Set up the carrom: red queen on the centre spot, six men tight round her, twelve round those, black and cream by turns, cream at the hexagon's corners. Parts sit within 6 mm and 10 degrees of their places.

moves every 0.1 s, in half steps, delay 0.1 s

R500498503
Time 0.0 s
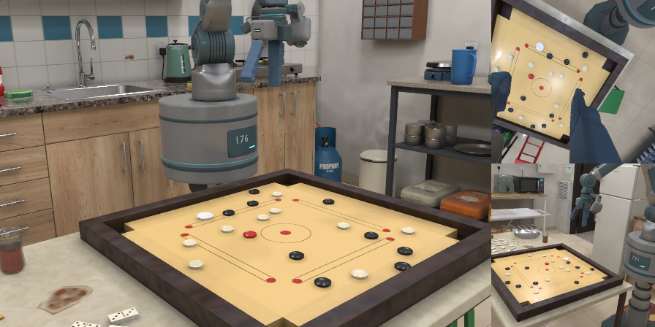C516 R514541567500600501564499577090e484429642

E510502
E535507
E569513
E602520
E623524
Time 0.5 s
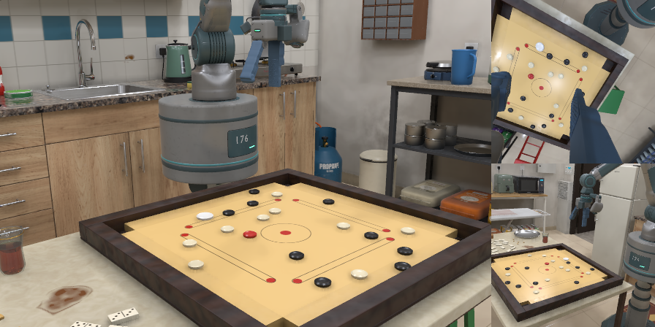C516 R514541567500600501564499577090e484429642

E627524
E612521
E581515
hold
hold
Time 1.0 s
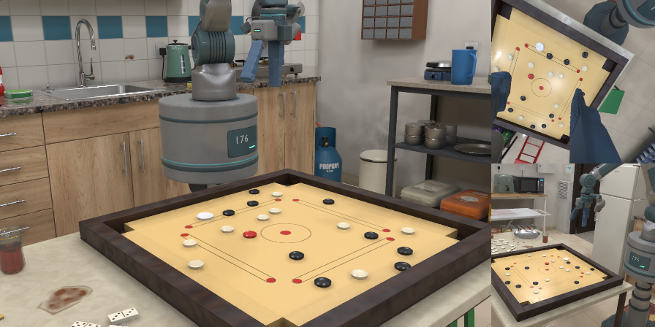C516 R514541567500600501564499577090e484429642

hold
hold
hold
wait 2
B500497502
B499489509
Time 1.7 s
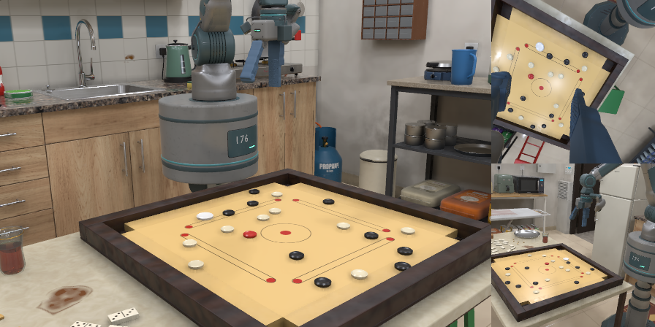C516 R514541567500600501564499577090e484429642

B497477519
B496464529
B495453537
B494444545
B494438550
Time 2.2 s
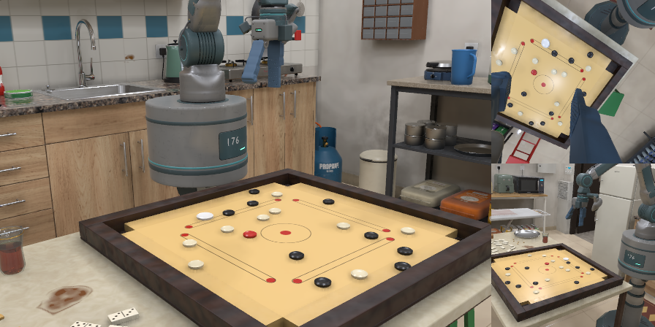C516 R514541561500600500557500582090e478429635

B494433554
B494431555
B494431555
B494435552
B495441547
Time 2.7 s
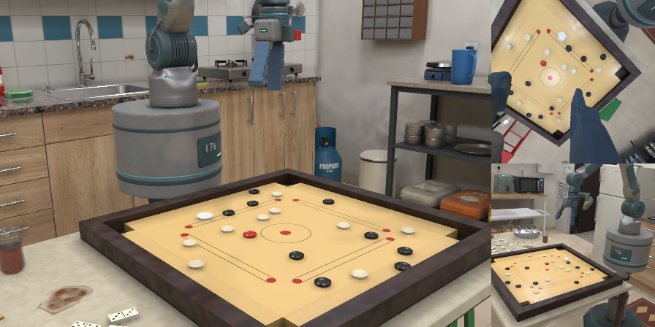C516 R514541547500600501540499591090e465429614

B495450540
B496460533
B497471523
B498484513
hold
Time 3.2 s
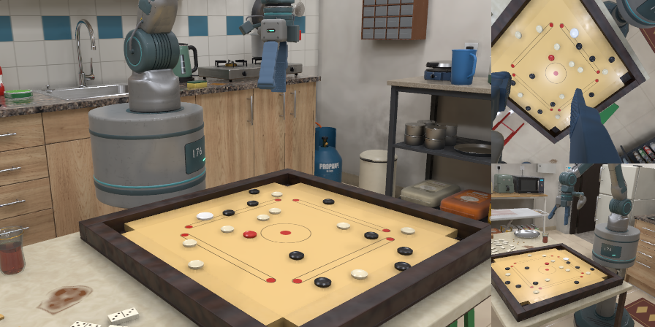C516 R516541539500600501529499596090e458429598

hold
hold
hold
hold
hold
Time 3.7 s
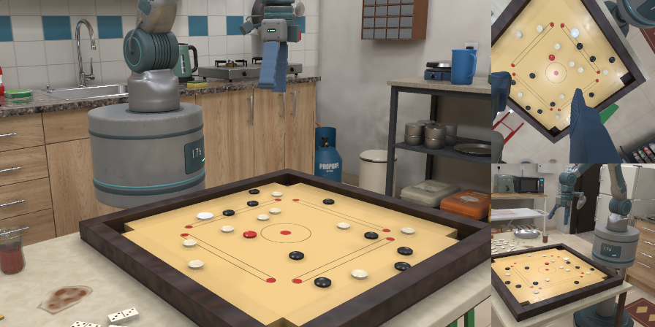C516 R516541539500600501529499596090e458429596

hold
R499498502
R499502502
R499512502e503518497
R499524502e502530499
R499536502e502542499
R499544502e503544497
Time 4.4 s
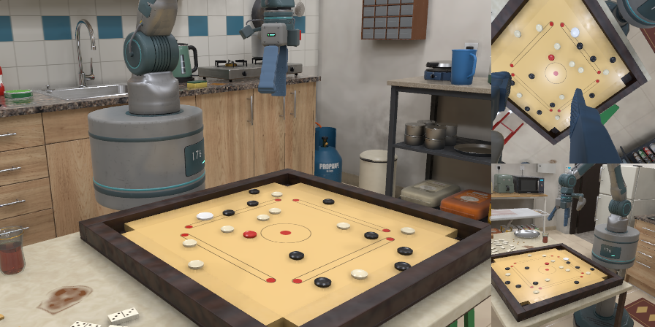C516 R516544539500600501529499596090e458432596

R497554503e507548494
R499548502e505546496
R499542502e503546497
R499538502e502544499
R499542502e501544498
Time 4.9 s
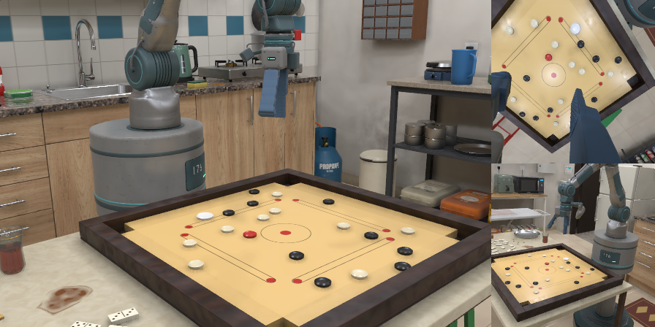C516 R516556539500600501529499596090e459443596

R499540502e502544499
R499540502e502546499
R499540502e502546499
R499540502e502546499
R499540502e502546499
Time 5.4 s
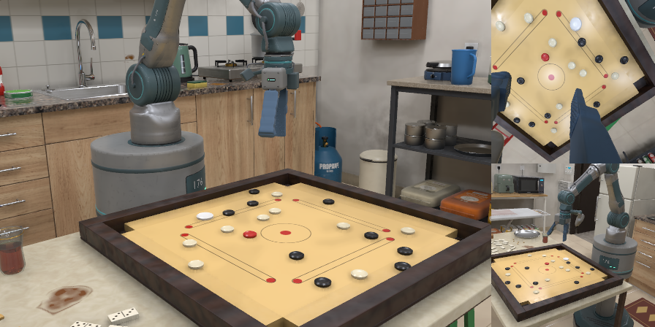C516 R516567539500600501529499596090e459454596

R499544502e503546497
R499542502e503544497
R499540502e502544499
R499538502e502546499
R499542502e502546499
